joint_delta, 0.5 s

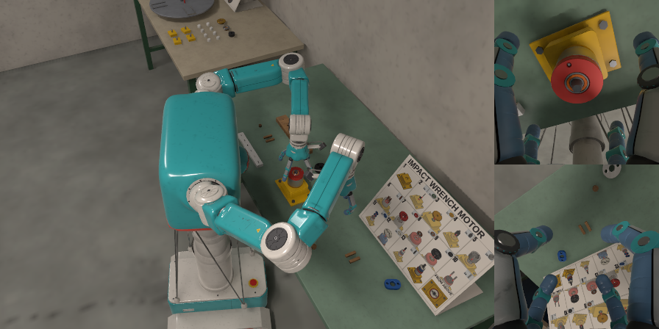R joints 104 78 -65 104 118 -108 21, 397 -302 333, 0 0 -100, 83 56 0, 65, tips 0 -39 123, 39 0 123, 0 39 123, -39 0 123. L joints 96 32 -77 111 -84 85 52, 345 27 127, 0 0 -100, 69 -72 0, 126, tips 0 73 123, 73 0 123, 0 -72 123, -69 0 126. Torso joints 404. Base. Camera 105 -1058 1329, 4 68 -73, 100 -7 -2

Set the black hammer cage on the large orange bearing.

R500500500500500500500499t500500500i500500500m500500500r501500500 L505537517478524517475466t500482500i475500500m500523500r518500497 B500500500
